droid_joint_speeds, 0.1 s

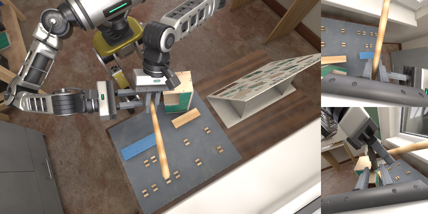R joints 50 61 -35 116 -68 49 -31, 457 -126 326, 35 88 -31, 93 -37 1, 29. L joints 103 8 -81 80 -92 70 57, 510 -112 329, 36 -45 -82, -37 -87 32, 13. Torso joints 390. Base. Camera 686 -160 806, -32 15 -94, 56 83 -6

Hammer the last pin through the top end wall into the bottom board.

[0.07, -0.20, -0.16, -0.05, -0.24, -0.07, 0.11, 0.73, 0.00, 0.00, 0.00, 0.00, 0.00, 0.00, 0.00, 1.00, 0.000, 0.000, 0.000, 0.00]
